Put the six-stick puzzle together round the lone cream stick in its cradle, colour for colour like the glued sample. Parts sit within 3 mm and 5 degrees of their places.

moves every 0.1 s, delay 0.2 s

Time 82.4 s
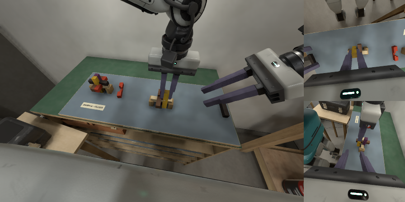C553 R543566303430571511515500599045e635530237 L514583314499600500401499517019e445489298 E509553

hold
hold
hold
hold
hold
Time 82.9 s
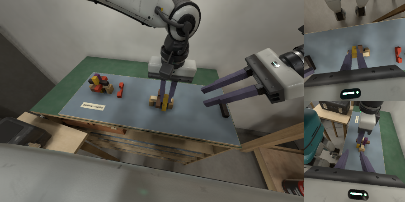C553 R543566303430571511515500599045e635530237 L514585314500600500401500517019e445490299 E509553

L499501502
L499503504
L499504504
L498504503
L498504502
L499503501
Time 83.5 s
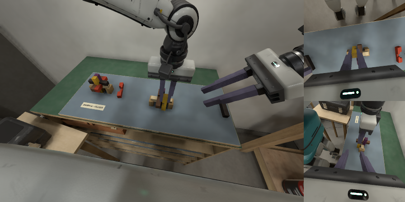C553 R543566303430571511515500599045e635530237 L513586315500600500401500517019e445491300 E509553

L499502500
L497501500
L495501501
L495501501
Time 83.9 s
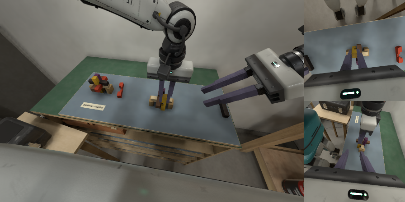C553 R543566303430571511515500599045e635530237 L513587316500600500401500517019e444492300 E509553

L495501501
L495501502
L496501503
L498501504
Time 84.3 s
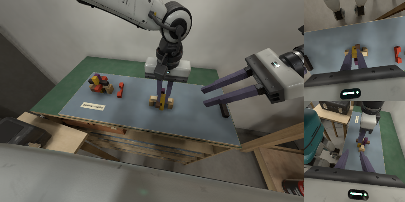C553 R543566303430571511515500599045e635530237 L511587316500600500401500517019e443491300 E509553

L500501505
L501501505500500500500
L501501506
L501501506
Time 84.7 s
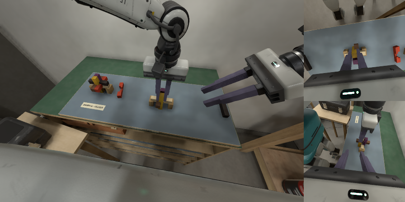C553 R543566303430571511515500599045e635530237 L510587318500600500401500517019e443492301 E509553

L501501504
L501501503
hold
hold
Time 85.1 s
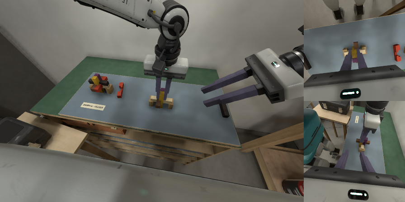C553 R543566303430571511515500599045e635530237 L511587320500600500401500517019e443493301 E509553

hold
L500501500
hold
hold
L500501500500500500517
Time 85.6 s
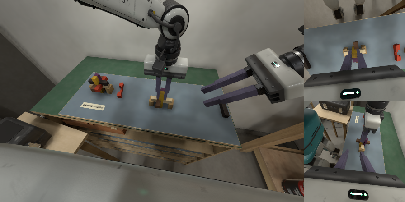C553 R543566303430571511515500599045e635530237 L511587320500600500401500517019e443493301 E509553

hold
hold
hold
hold
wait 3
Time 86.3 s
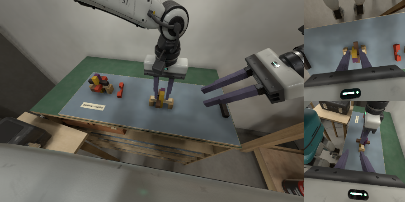C553 R543566303430571511515500599045e635530237 L510587320500600500401500517036e443493301 E509553

R506504504499506498500 L499489501500501500540
R513508509497512495500 L495478503500504500540
R520512512495519492500 L481476509500513500540
R525517515493524489500 L465480517500523500540
R529520518491528487500 L453488523500529500523
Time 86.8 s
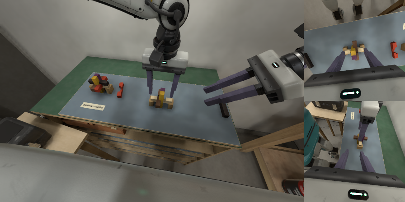C553 R548569307438576519532502595045e635530236 L506580322500600500404500526097e438491300 E509553

R532520520490531487500 L448495526500533500500e456511499
R534521518489532487500 L446501527499535500500e458514497
R535521517488532488500 L446505527500536501500
R534521517487533490500e492491523 L449514525500536501500
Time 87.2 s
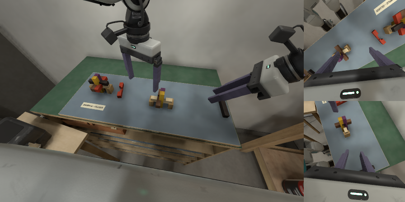C553 R564579316469591529576505565045e634528239 L481577334501600500432501574120e418496299 E509553

R533520515486533492500e490491525 L454523523500536501500
R533520514485532493500e488493527 L462530519500533501500
R531519513484531495500 L471531515500528500500
R526516511486528496500 L481525510500520500500
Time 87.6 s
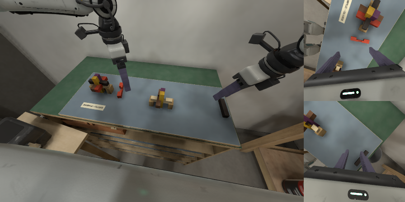C553 R577588322491598519597504526045e630524250 L464586342500600499473501596120e404506298 E509553

R522514508489523497500 L489518506501513501500
R516510506492517498500 L495509502501506501500
R511507504494512498500 L499502500500502500500
R505504502 L500500500
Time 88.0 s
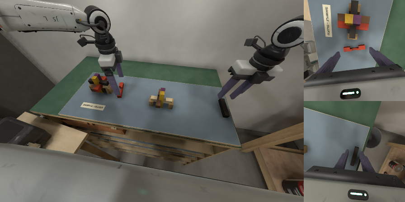C553 R587594327499600501599501487045e625525259 L458594345500600500495500600120e401511299 E509553

L500500500
hold
hold
R500500501500501500500 L501511500
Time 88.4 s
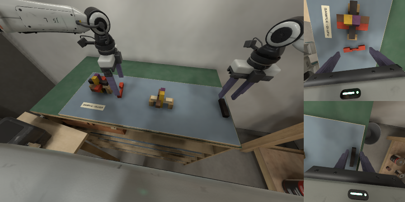C553 R588595327500600500599500484045e624525261 L458594345500600500496500600120e401511299 E509553

L501523500
R500500500 L500525500
L500520500
L500511500
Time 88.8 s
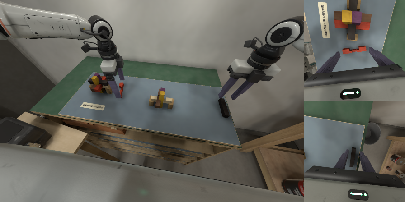C553 R588595327500600500599500483045e624525261 L458602345500600499496501600120e402515300 E509553

L500503500
hold
hold
L500500500500500500460
L500500500500500500460
L500500500500500500460
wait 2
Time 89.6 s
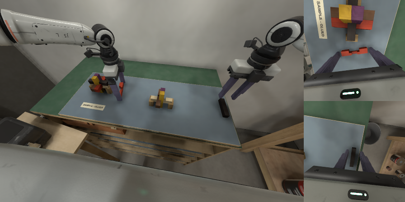C553 R588595327500600500599500483045e624525261 L458604345500600500495500600120e402516300 E509553

L500500500500500500460
L500500500500500500490
L500500500500500500490
L500500500500500500490
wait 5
L500488500
L500475500
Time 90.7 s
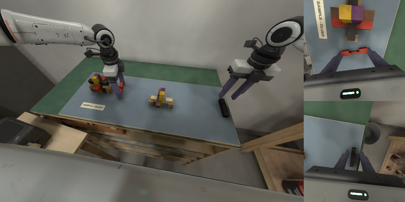C553 R588595327500600500599500483045e624525261 L458604345500600500495500600098e402516300 E509553

L500462500e500482494
L503454499e502478493
L515451495500501500500
L528456489500503500500
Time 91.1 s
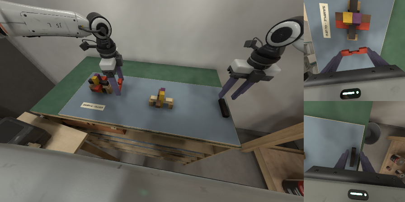C553 R588595327500600500599500483045e624525261 L459589345500600500495500600098e401509298 E509553

L542473483500504501500
L553490480500505501500
L557499478500506500500e539490511
L557500478500506499500e540492509
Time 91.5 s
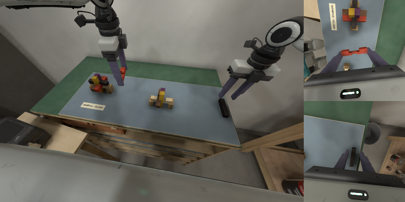C553 R588595327500600500599500483045e624525261 L473576340499600500500500600098e412502300 E509553

L557500478500506499500e542495508
L558501478499506499500e544497507
L558500478500506499500e546498504
L554503479500505499500e544501502
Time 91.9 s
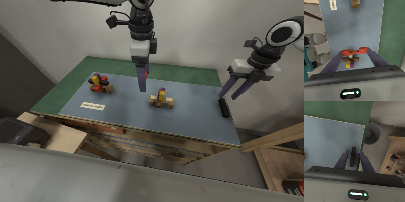C553 R588594327500600500599500483045e624525261 L499576330499600500510500600098e432499304 E509553

L538517484500504499500e531508503
L520531492e517513505
L507531498500501499500e506513505
L501521500e501509504
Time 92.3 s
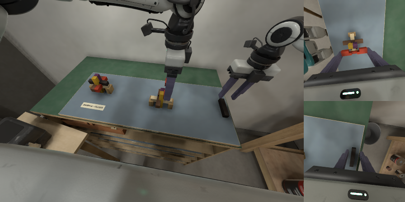C553 R588595327500600500599500483045e623525261 L519581322499600500516500599098e447502306 E509553

L500511500e499504502
hold
hold
hold
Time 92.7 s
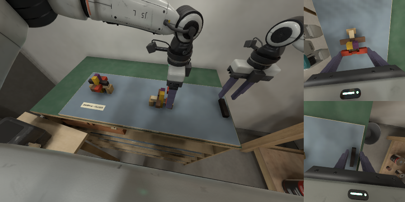C553 R588595327500600500599500483045e624525261 L520590322500600500517500599098e448505307 E509553

L499500499500502500500
L498502498500505500500
L497503497500506500500
L497504497499506500500
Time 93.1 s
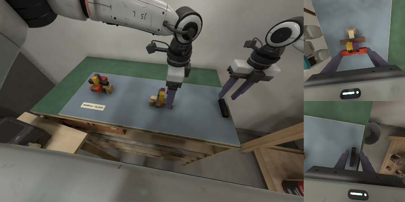C553 R588595327500600500599500483045e624525261 L519590321500600500522500598098e447505307 E509553

L497503499499505500500
L496502501500503500500
L496502501
L497501501
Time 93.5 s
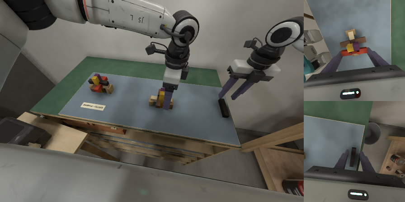C553 R588595327500600500599500483045e624525261 L518591321500600499528500596098e446506308 E509553

L499500502
L500500502
L501500502
L500500502500498500500
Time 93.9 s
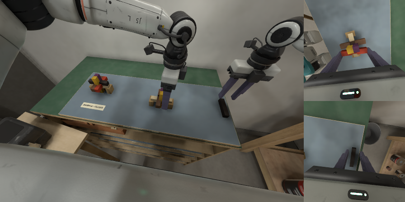C553 R588595327500600500599500483045e624525261 L517592322500600500528500596098e445506308 E509553

L499500502500496500500
L499500502500495500500
L499500502501495500500
L498500502501496500500
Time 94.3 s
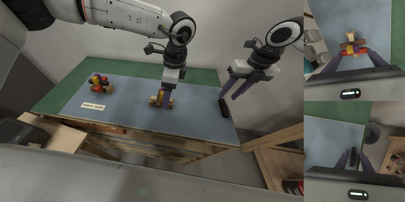C553 R588595327500600500599500483045e624525261 L517592322500600499522501598098e445506308 E509553

L496500501500497500500
L495500501
L495500501500499500500
L496500500
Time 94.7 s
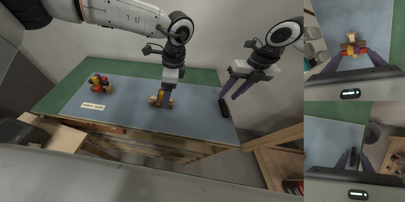C553 R588595327500600500599500483045e624525261 L515592322500600499518501598098e444506308 E509553

hold
L499501500
L499503500
L499504500
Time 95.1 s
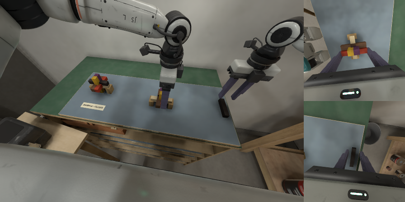C553 R588595327500600500599500483045e624525261 L515592323501600499517500598098e443506308 E509553

L499505500
L500505500
L500505500
L500504500
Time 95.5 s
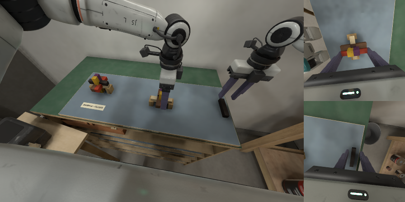C553 R588595327500600500599500483045e624525261 L515594322500600499517501598098e443507308 E509553

L500504500
hold
L500501500
hold
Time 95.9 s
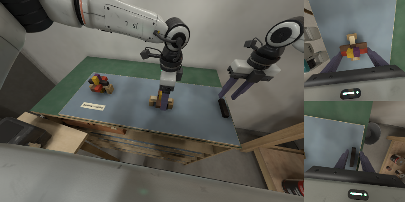C553 R588595327500600500599500483045e624525261 L515595323500600499517500599098e444507308 E509553

hold
L500501500500500500517
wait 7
R499511499
R497522499
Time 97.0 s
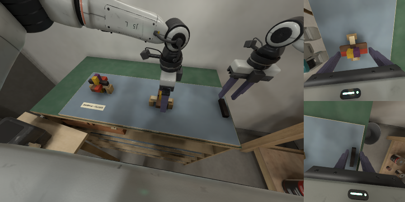C553 R588595327500600500599500483045e624525261 L515595323500600499517501599115e444507308 E509553

R498524499
R499519500
R500511500
hold
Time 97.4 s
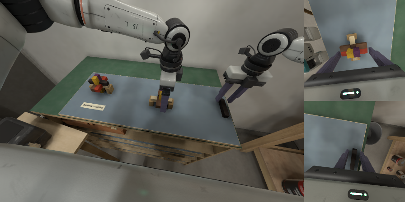C553 R587603327500600500599500483045e624528261 L515595322500600499517501599115e444507308 E509553

hold
hold
R500500500500500500460
R500500500500500500460
R500500500500500500460
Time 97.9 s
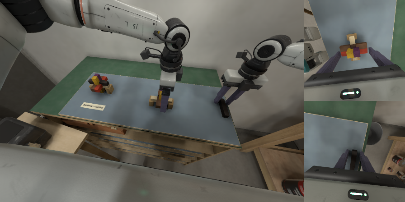C553 R587605327500600500599500483045e624529261 L515595323500600499517501599115e444507308 E509553

R500500500500500500467
hold
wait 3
R496493499500504500500 L500489500
R490485499500509500500e498490501 L497478500
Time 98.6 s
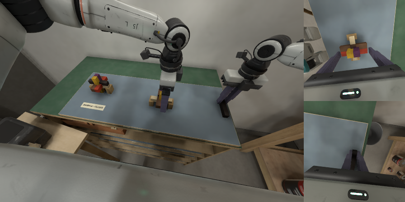C553 R587605327500600500599500483018e624529261 L515595322500600499517501599115e444507308 E509553

R481484497500516500500 L483475498
R473486495500524500500 L467479497
R467485495500530500500 L453483496e454486490
R464483494500534500500 L445486495e447489486
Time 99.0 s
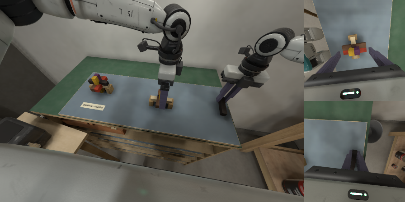C553 R581599326500600500593500465018e622525263 L509586322500600500517500598115e435502306 E509553

R464481493500535500500 L442488494e444495483
R464481494499535501500 L440489494e444500479
R464481494499535501500 L440489495e446503476
R464483494500535501500 L442489495e449507473
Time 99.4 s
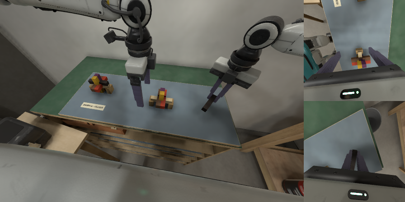C553 R566591323501600500564500423018e616520269 L485580320501600500517500598115e410499298 E509553

R464487494500535500500 L448490495e456509473
R465493494500534500500 L456492496e465510476
R469501495500530501500 L467494497e476508482
R474509496500525501500 L478496498e484506488
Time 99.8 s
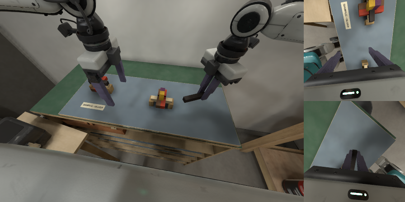C553 R550585320500600500515500401018e608514275 L461575317501600500517500598115e390503286 E509553

R484514497500516501500 L489498500e493502494
R493514499500507501500
R498509500 L500499500
hold
